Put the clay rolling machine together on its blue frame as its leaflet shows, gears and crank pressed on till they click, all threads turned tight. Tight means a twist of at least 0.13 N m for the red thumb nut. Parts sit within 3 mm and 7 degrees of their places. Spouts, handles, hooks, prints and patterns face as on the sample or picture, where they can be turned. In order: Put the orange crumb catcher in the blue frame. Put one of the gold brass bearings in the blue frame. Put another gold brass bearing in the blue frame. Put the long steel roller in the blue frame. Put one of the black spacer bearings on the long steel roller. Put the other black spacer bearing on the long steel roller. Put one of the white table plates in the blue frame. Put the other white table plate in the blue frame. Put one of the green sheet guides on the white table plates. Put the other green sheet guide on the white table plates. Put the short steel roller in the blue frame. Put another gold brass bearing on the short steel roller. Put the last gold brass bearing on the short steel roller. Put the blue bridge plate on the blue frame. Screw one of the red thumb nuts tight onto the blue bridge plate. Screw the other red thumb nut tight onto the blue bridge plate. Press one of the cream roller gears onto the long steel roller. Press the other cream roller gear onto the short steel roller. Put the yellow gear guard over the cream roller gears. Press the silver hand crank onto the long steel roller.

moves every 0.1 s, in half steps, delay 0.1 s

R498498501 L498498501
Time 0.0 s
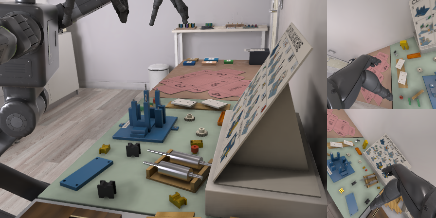C520 R464508419500600500599500515096t515488623i521606624m504606625r487607622l472604602e405519379 L504520525500600500401500485096t515512623i521394624m504394625r487393622l472396602e454489596

B498499495
B493496484
B487491468
B481487454
B476485442
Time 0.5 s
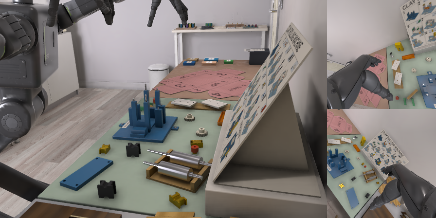C520 R451508408499600500600501506096t515488623i521606624m504606625r487607622l472604602e388519373 L500520511500600500400500494096t515512623i521394624m504394625r487393622l472396602e456489584

B473484434
R497496505 B472483431
B472483432
B474484438
B478486446
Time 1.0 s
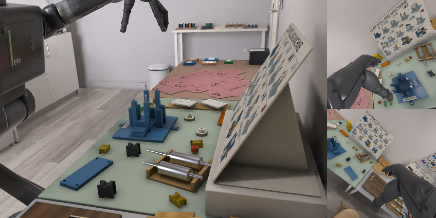C520 R407508382500600500598500481096t515488623i521606624m504606625r487607622l472604602e339518364 L481520469500600500402500519096t515512623i521394624m504394625r487393622l472396602e457489553

B483489458
L504500505 B489493472
B495497487
hold
hold
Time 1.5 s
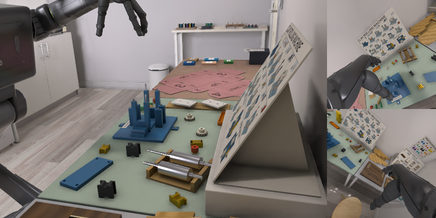C520 R390508377500600500596500472096t515488623i521606624m504606625r487607622l472604602e321518365 L471520457500600500404500528096t515512623i521394624m504394625r487393622l472396602e456489541

hold
hold
hold
hold
hold
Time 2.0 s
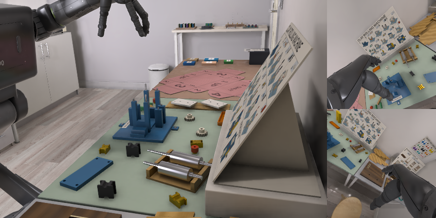C520 R390508376500600500596500472096t515488623i521606624m504606625r487607622l472604602e321519365 L472520456500600500404500528096t515512623i521394624m504394625r487393622l472396602e456489541

hold
hold
hold
Li499500500m500505500r500501500
Li497500500m500529496r500518501l500505503
Li496500500m501554477r501548490l503533506
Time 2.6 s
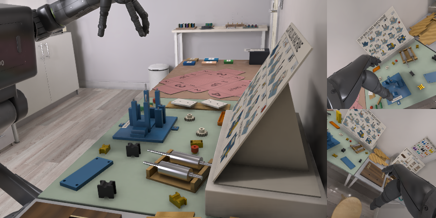C520 R391508376500600500596500472096t515488623i521606624m504606625r487607622l472604602e321519365 L472520456500600500404500528096t515512623i520394624m504403625r487398622l472396603e456489541

Li495500500m502553460r502563461l507560489
Lm502532455r502545449l507558460
Lr501518457l502530454
Ll501506469
Lm500500496r501500493l501499491
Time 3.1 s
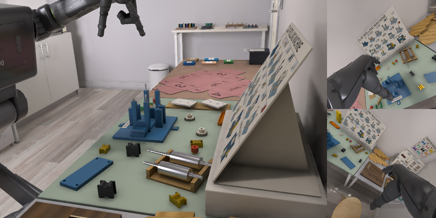C520 R391508376500600500596500472096t515488623i521606624m504606625r487607622l472604602e321519365 L472520456500600500404500528072t515512623i515395624m506456576r489460569l478461564e456489541

Lm500500499l501500498
Ll501500498
Lr500500499
hold
Ll500500499
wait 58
R505496509500496500500 L508492507t500497501i500508502
R511498517500492500500 L520490515497500500500t500492502i500514502
R522516528500486500500 L537502527494500499500t500489501i500516501
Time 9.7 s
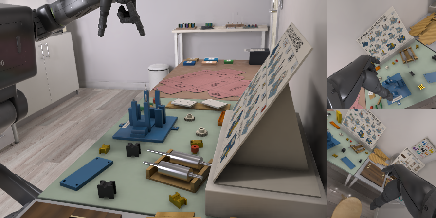C520 R391508377500600500597500474096t515488623i521606624m504606625r487607622l472604602e322518364 L473519457500600500404500528068t515511623i515399625m506456575r490460566l479461560e456489543

R531538539500480500500e496512501 L554520536493502501500t500489501i500512500
R537554544500476500500 L565530543491502502500t500490500i500509500
R539560546500476500500e491508502 L571534546491502502500t500490500i500505500e510536555
R541564549499474498500 L576536547490500500500t500498500i500504500e506534556
R541570552500472497500e500512500 L576542552490500500500t500484500i501518498m500500498r500500498l500499498e503542556
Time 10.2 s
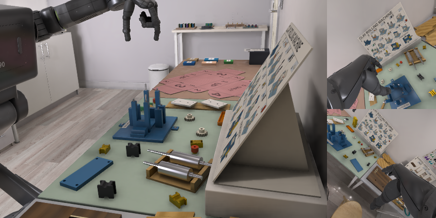C520 R401521388499600500600501494096t515488623i521606624m504606625r487607622l472604602e321520365 L490526467499600493404501529043t515494625i515416626m506456575r490460566l479461560e459498557

R542572553502472499500e512516496 L577546549490502500500t500498500i499500500m500500499r499500500l500499500e503548549
R544570552502472499500e516508495 L580548547490502500500t500499499i500496500e501544543
R544572552500472500500 L580550544489500499500t500502499m500500501r500500501l500500501
R544572552499472498500 L579554542489500499500t500500499
R544572552500470497500 L578556538490502500500i500499500
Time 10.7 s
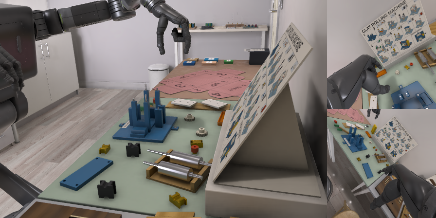C520 R413541402499600500598501521096t515488623i521606624m504606625r487607622l472604602e326520363 L511539479499599483405504530038t515490624i515417625m506456574r490460566l478460560e460511568

R544570552502472499500 L575558530490502500500
R544572552500472500500 L572564520490500500500
R542570551499472498500e561464490 L570570511492500499500e501524492
R538564549500474497500 L564576498492502499500e507538467
R536556543500478497500 L553574486492500499500
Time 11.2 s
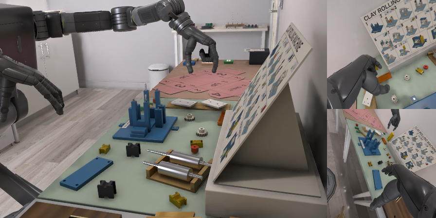C520 R425560415499600500589500546096t515488623i521606624m504606625r487607622l472604602e341512360 L532558485498597475405505531038t515489624i515417625m506456574r490460566l478460560e461522565

R526542530499484498500 L544578481494500499500
R516528520499488498500 L536576482496500498500
R507512509 L528568483496500498500
L519562488497500500500
L509552495
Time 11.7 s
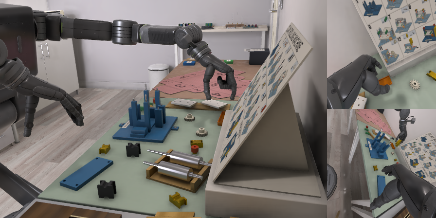C520 R430569421500600500583500556096t515488623i521606624m504606625r487607622l472604602e349508360 L543579480497596471405507531038t515489624i515417625m506456574r490460566l478460560e461533552

L502536499
L500518503
hold
hold
hold
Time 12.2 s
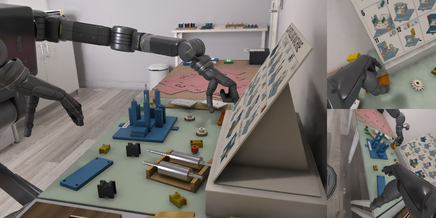C520 R430569421500600500583500556096t515488623i521606624m504606625r487607622l472604602e349508360 L544586479497595470405507531038t515489624i515417625m506456574r490460566l478460560e460536550

hold
hold
R498496504 L497494502
hold
R498496504
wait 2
L497510502
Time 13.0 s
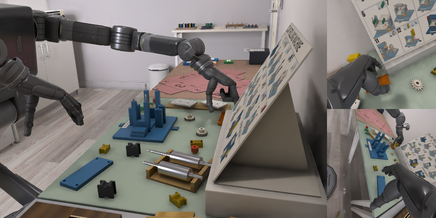C520 R430569422500600500583500556096t515488623i521606624m504606625r487607622l472604602e349508360 L544585479497596470405507531038t515489624i515417625m506456574r490460566l478460560e461536551

L496524501
L496532501
L498530501499500498500
L500528503
L498522501e499506493
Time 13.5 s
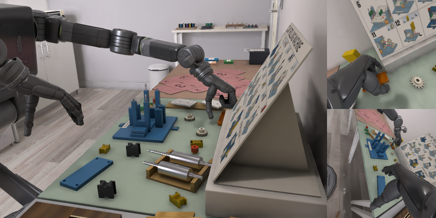C520 R430569422500600500583500556096t515488623i521606624m504606625r487607622l472604602e349508360 L543593479497595470405507531038t515489624i515417625m506456574r490460566l478460560e460540549

L498512501
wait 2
Lt499500501
hold
Lt499495500i500505500
Lt499496500
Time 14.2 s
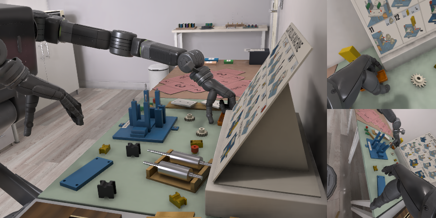C520 R430569422500600500583500556096t515488623i521606624m504606625r487607622l472604602e349508360 L543595479497595470405507531037t516489625i515418625m506456574r490460566l478460560e460540549

Li500505500
Lt500496500i500505500
Li500505500
Lt500496500i500505500
L498500501t499496500i500505500
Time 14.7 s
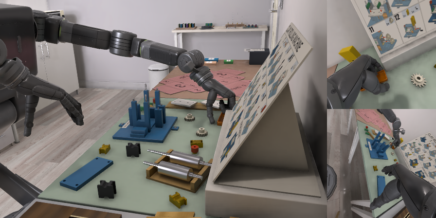C520 R430569422500600500583500556096t515488623i521606624m504606625r487607622l472604602e349508360 L543595479497595470405507531029t516485624i515426625m506456574r490460566l478460560e460540549

Lt499496500i500505500
Lt499495500i500505500
Lt500495500i500505500
Lt500495500i500505500
Li500505499
Lt500487497i501513496m500500498r500500498l501500498
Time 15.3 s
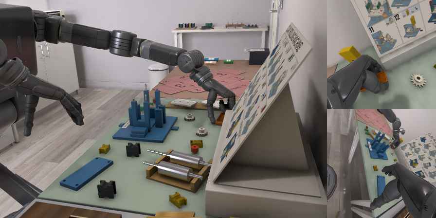C520 R430569422500600500583500556096t515488623i521606624m504606625r487607622l472604602e349508360 L543595479497595470405507531023t516482625i515432626m506456574r490460566l478460560e460540549

Lt501478494i503520493m500500497r500500497
Lt501475494i503521493m500500497l501500497
Lt501475494i503521493m500500497r500500497
Li503521493m500500497r500500497l500500498
Lm500500497l500500498
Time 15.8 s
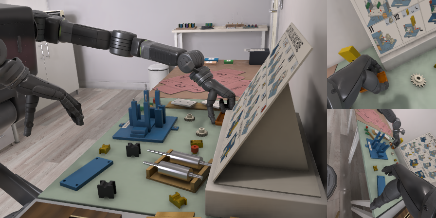C520 R430569422500600500583500556096t515488623i521606624m504606625r487607622l472604602e349508360 L543595479497595470405507531021t516480624i515434625m506456570r490460562l479460557e460540549

Lm500500497r500500497l500500498
Ll502502500
Ll502502500
hold
Ll501501501
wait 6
L500492503
L500484503
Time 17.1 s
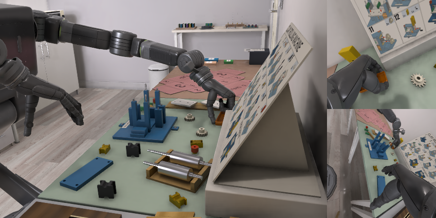C520 R430569422500600500583500556096t515488623i521606624m504606625r487607622l472604602e349508360 L543595479497595470405507531020t516480624i515434625m507456567r490460559l480463556e460540549

L498472501
L498464501
L498458501
L497456502
L497456502
